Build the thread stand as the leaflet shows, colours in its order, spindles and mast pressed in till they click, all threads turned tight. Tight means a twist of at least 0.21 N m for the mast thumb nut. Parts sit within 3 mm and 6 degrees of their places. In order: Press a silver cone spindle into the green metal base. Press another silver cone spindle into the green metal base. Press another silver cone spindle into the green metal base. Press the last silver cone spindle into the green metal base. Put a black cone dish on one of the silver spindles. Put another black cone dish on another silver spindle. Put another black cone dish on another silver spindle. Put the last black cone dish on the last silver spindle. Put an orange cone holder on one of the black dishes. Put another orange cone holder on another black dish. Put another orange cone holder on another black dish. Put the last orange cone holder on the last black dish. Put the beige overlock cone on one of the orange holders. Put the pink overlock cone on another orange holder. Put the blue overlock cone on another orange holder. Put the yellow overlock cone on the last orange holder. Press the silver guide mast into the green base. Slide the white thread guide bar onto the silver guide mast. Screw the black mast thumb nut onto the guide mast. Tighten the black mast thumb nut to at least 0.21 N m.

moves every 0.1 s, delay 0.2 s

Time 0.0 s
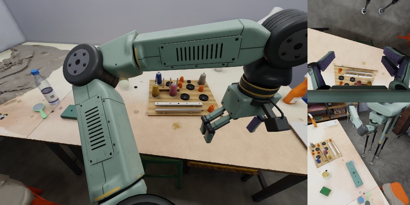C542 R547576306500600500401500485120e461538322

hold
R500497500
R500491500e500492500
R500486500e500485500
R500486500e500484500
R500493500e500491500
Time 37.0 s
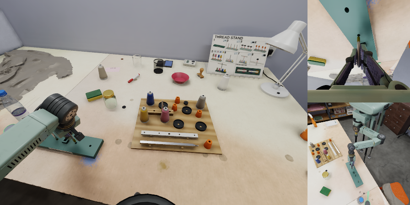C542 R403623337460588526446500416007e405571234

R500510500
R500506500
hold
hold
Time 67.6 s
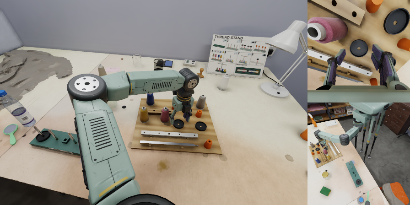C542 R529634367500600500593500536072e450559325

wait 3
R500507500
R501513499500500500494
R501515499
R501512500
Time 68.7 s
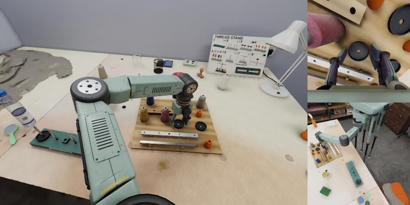C542 R529640367500600500593500536066e451562326

R500500500500500500460
R500500500500500500460
R500500500500500500460
R500500500500500500460
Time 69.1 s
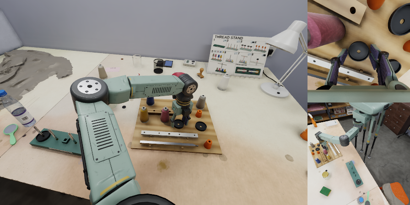C542 R529640367500600500593500536057e451562326

R500500500500500500490
R500500500500500500490
R500500500500500500490
hold
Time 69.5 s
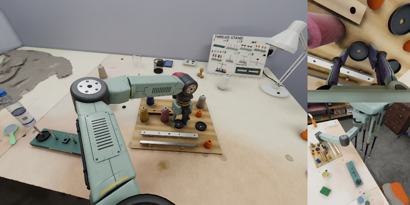C542 R529640367500600500593500536056e451562326

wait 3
R500488500
R499474500
R495458499
R488450498499499500500
R477449497499497500500e483479483
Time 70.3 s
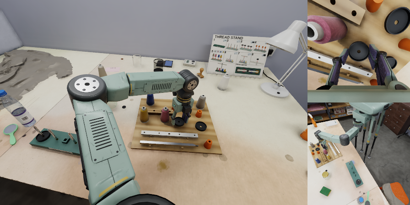C542 R528631367500600501593500536056e450557324

R467454495499496500500
R456465492500495500500
R448476491500494500500
R442487491499493500500
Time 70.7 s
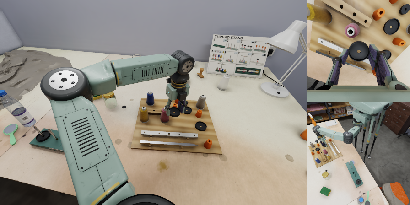C542 R516612365500600501592500540056e441549315

R441494491499493500500
R441498490499492501500
R440499490500492501500
R442500490500493501500
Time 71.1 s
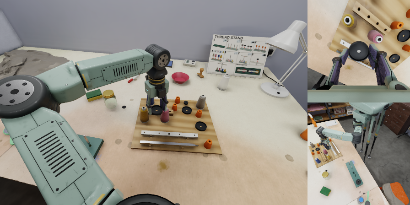C542 R492608361500600500587499550056e426547299

R440500490500493501500
R442500490499493500500e478507463
R441500491499493500500e480509464
R442500491500493500500
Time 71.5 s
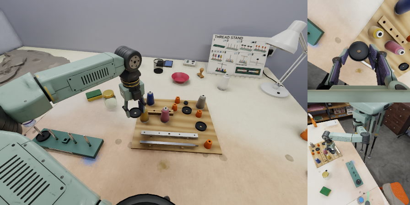C542 R468608357500600500581500558056e416549283

R442499491500493501500
R441499490500493501500
R442500490500493501500
R440500490500493501500
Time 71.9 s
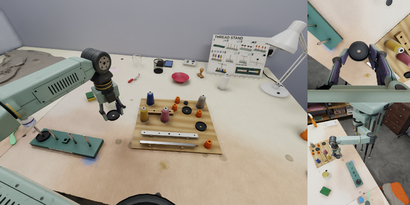C542 R445608353500600500575500566056e410551269

R441499490500493501500
R442499490500493500500
R441499490500492500500
R442500491500493501500
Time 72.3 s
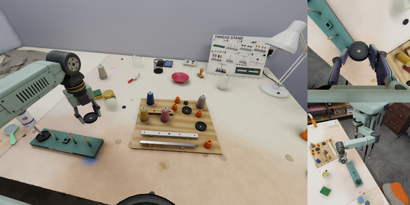C542 R420608348500600500568500573056e407553259

R441500491500493501500
R442501490500493501500
R444503491500493501500
R452506492500494501500
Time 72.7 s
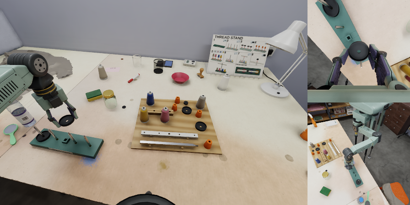C542 R396608344501600500560500580056e406555255

R460509494500495501500
R476512496
R490512499
R498509500
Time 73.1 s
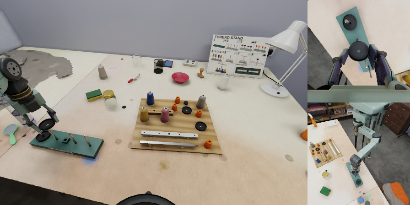C542 R380611341500600500555500584056e406557255

hold
hold
hold
hold
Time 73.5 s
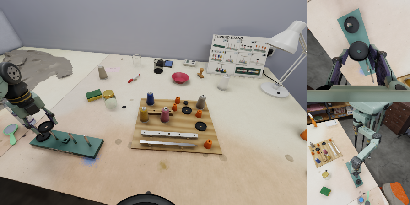C542 R379613341499600500555500584056e406558255

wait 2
R501505501
R502510501
R501513500
R500514500
R500520499
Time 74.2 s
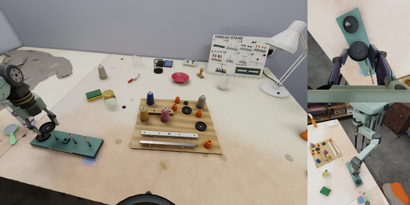C542 R380617341500600500555500583056e405560255

R500528500
R500537500
R500537500
R500532500
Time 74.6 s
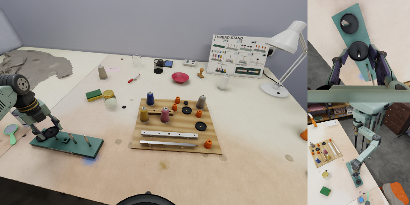C542 R380627341500600500555500584056e404565254

R500521500e498514501
R500510500
hold
hold
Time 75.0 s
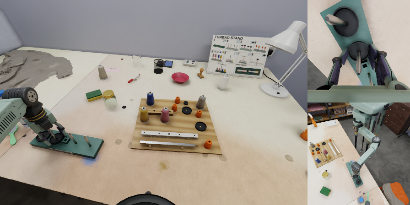C542 R380638341499600500555500584056e404571254

R500500500500500500516
hold
hold
R500500500
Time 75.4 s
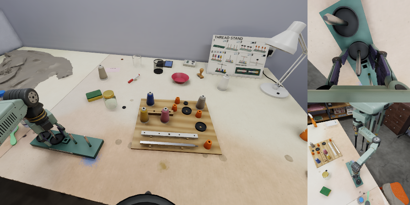C542 R380638341499600500555500584062e404571254

hold
hold
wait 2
R500488500
R500476500
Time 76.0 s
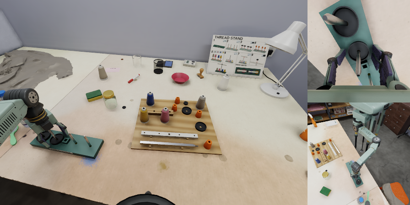C542 R380638341499600500555500584072e404571254

R500465500
R502462500
R510466503
R521475507500502500500
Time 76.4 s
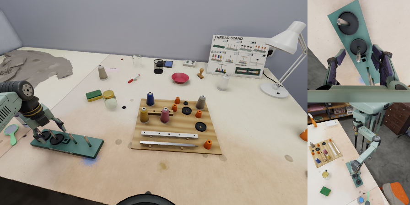C542 R380625341499600500555500583072e404565254

R537485512499504500500
R549490515499506500500
R557494518500506499500
R557496518500506499500
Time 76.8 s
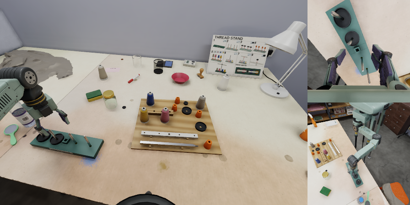C542 R393617346499600500559501581072e405560256

R556498517500506499500
R558499518500507500500
R557499518500506500500
R556499518500506499500
